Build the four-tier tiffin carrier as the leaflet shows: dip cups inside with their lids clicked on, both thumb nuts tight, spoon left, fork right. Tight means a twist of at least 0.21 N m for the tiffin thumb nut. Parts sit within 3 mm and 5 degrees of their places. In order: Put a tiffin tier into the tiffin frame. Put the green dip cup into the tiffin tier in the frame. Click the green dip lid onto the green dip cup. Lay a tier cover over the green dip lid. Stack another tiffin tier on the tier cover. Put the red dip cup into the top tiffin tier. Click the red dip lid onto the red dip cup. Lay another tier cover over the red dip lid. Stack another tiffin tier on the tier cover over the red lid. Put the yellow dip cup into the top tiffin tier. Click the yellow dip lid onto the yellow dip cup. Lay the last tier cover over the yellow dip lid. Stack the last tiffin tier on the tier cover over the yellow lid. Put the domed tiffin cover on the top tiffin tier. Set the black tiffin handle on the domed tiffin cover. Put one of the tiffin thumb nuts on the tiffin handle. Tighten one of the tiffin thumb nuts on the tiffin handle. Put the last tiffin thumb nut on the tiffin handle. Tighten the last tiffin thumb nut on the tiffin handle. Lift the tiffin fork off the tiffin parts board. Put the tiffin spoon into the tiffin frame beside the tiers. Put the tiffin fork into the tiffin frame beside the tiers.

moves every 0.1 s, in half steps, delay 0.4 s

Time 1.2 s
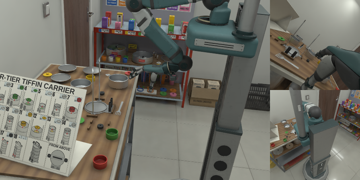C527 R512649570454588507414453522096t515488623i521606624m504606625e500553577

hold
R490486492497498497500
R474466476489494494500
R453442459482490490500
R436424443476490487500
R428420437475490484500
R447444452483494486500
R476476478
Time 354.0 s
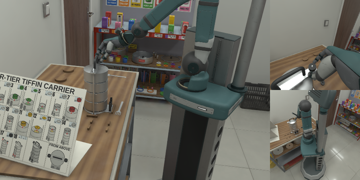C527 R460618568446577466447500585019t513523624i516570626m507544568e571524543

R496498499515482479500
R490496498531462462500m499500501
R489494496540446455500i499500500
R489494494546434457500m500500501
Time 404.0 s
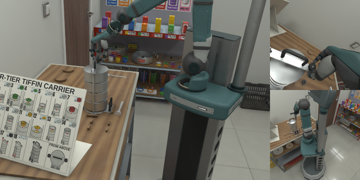C527 R459618568499600494406501534019t516523624i515571626m506543574e564524545

R505504497510494519500i500501500
R504504499510494519500
R502506498510494519500
R502506498510494519500
R503506497510494519500
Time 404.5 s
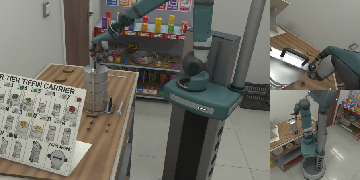C527 R459618568493600496406495532021t515522624i515572626m506543574e565524544

R503504497511494517500
hold
R500500500501500504500
hold
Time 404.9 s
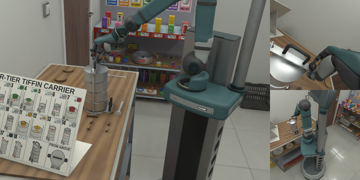C527 R459619568480598503406480527022t515521624i515572626m506543574e568524544

R500502500500500500500t500505500i500494500
hold
R500500500t500505500i500494500
Rt500499500i500494500
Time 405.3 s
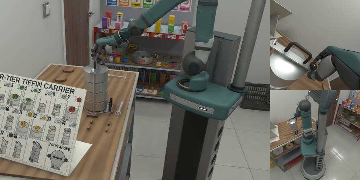C527 R459620568472596507407471524022t515521624i515572626m506543574e569524543

Rt500499500i500494500
Ri500494500
Rt500505499i500495498
Rt501517496i502486495m500500498
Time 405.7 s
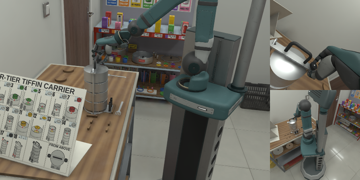C527 R460620568472596507407471524016t515524624i515567626m506543574e569524543

Rt503528491i505475489m500500497
Rt504534487i506468484
Ri506468484m500500497
Rt504532487i505467483m500500497
Rm500500497
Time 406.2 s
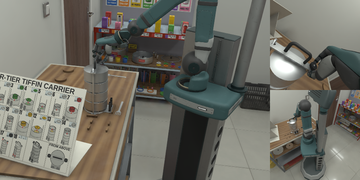C527 R459620568472596507407471524013t515525624i515563625m506544574e569524543

Rm500500497
Rm500500497
Rm500500497
Rt506532487m500500497
Rm500500497
hold
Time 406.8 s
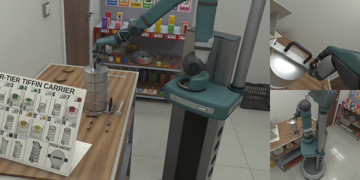C527 R460620568473596507407472524010t514528624i516562625m507544568e569524543

hold
Rt502517495i502482493
Rt499500500i500499500m500500501
Rt500498500i500502500
Rt500497500i501504500
Rt501495500i500507500m500500502
Rt501496500i500508500m500500504
Rt501498500i499505500m500500506
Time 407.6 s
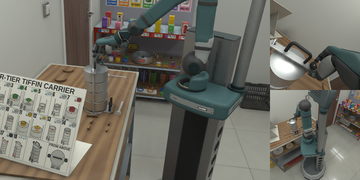C527 R459620568472596507407471524014t514525624i516564626m507544564e569524543

Rt501501501i500501500m500500506
R500500500499500496500m500500506
R498498502494502489500t500502500i500499500
R498494502489506483500
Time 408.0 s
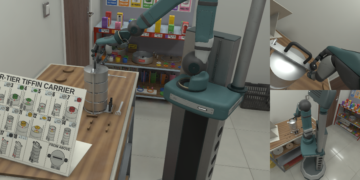C527 R459620568472596507407471524022t515521624i516572626m507544568e569524543

R496494501489506483500
R498494502490506481500
R498496502490506481500
R497496503490506481500
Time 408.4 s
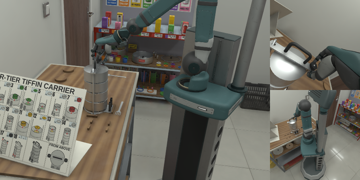C527 R459620568477597505406477526020t515523624i516571626m507543574e569524543

R497496503490506481500
R498496502493504486500
R498498500495502493500
R500498500
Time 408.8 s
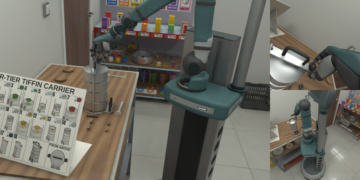C527 R459619568492600497405493532019t515523624i516571626m507544574e566524544

hold
hold
R500500500500500500500
hold
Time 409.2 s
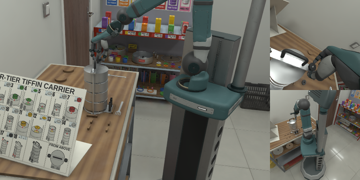C527 R459618568498600494406500534019t515523624i516571626m507544574e564524545

hold
R501500504484524507500
R503502507468548516500
R507502506460562526500
R509502506458562534500
R511504504461558539500
R511506504465548540500t500504500i500495500
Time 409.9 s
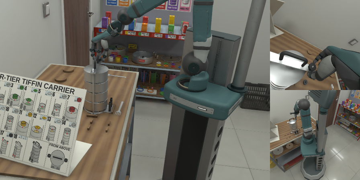C527 R459618568492598484413500549019t515523624i516571626m507544574e565524545

R507504504478528526500
Ri500494500
Rt500503500i500494500
R500500502500500500500t500499500i500494500
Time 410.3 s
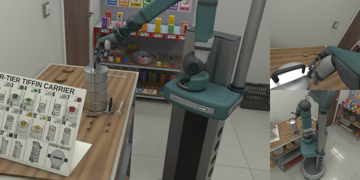C527 R460618568457585468439500579018t515524624i515570626m507544574e570524543

Rt500501500i500498499
R500500500t501511498i501490497m499500499
Rt502521494i503481493m500500497
R498500500503496497500t502527491i504476490
R494498499514482483500m500500497
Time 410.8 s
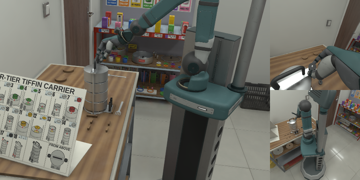C527 R460618569452581467443500582014t515525624i515564626m507544574e571524543

R490496498528462467500t502526491i504475490m500500497
R488496497539446461500m500500497
R489496496543438462500m500500497
R491496492548430469500
R494498490550424476500m500500497
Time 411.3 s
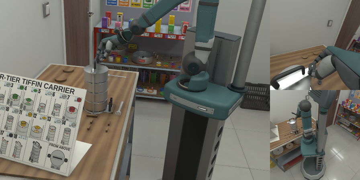C527 R460618568458585468439500579010t515528624i515563625m507544571e570524543

R496498489551424482500
R498500489550426488500
R500500490550430496500m500500497
R502500490547438502500t499520494i503481493m500500498
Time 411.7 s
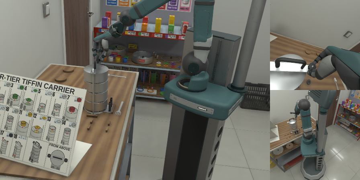C527 R459618568495599490409499541011t517527624i516562625m507544568e564524545

R504500493530462502500t500507498i501493498m500501500
Rt500499500i500501500m500500502
R500500500502498500500t500497500i500503500
Rt499495500i500504500
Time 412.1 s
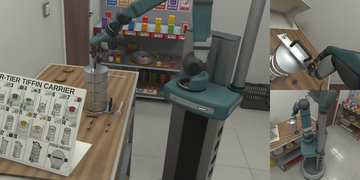C527 R459618568499598520400500497010t517528624i516562625m507544565e564524545

Rt498495500i500506500m500500502
Rt498497500m500501504
Rt499500500i500503500m499500506
R500500500496506499500t499501500m499500506
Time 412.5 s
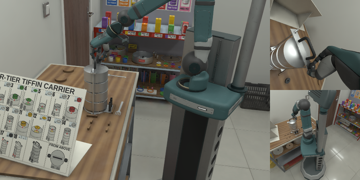C527 R459618568494594532402500480013t518526624i515565626m507544566e565524544

R499500504476532499500m500499504
R498500508453562498500m500500502
R497498512441582506500m500500502
R501498513438590513500m500500501
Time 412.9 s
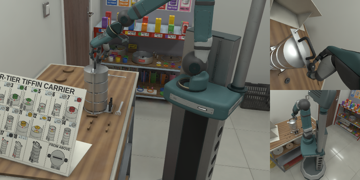C527 R459618568494595532402500480020t516522624i515571626m506544570e565524544

R508500512439592526500
R512502511441588534500
R512504509446578544500
R513506505453564547500t500505500i500495500
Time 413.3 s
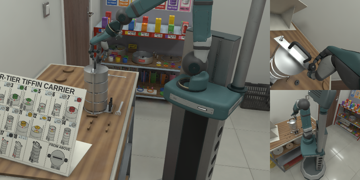C527 R459618568500600506401499517019t515523624i516571626m506544573e564524545

R509504504471538533500
R503502503489516514500i500494500
Rt500504500i500494500
R500500502500500500500t500499500i500494500
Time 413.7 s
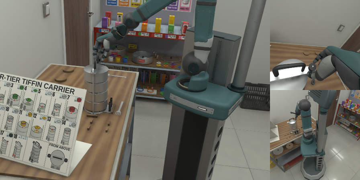C527 R460618568470591471430499571019t515523624i516571626m506544574e569524544

Rt500501500i500498500
Rt501511497i501490496m500500499
Rt502521494i503481493m500500497
R498500500503496497500t502528490i504475489
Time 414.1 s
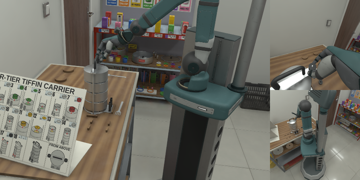C527 R460618568452581467443500582013t515526625i515565626m506544574e571524543

R494498499514482483500i504476490m500500497
R492496498528462467500m500500497
R490496498539446461500i504476490m500500497
R489496496543438462500m500500497
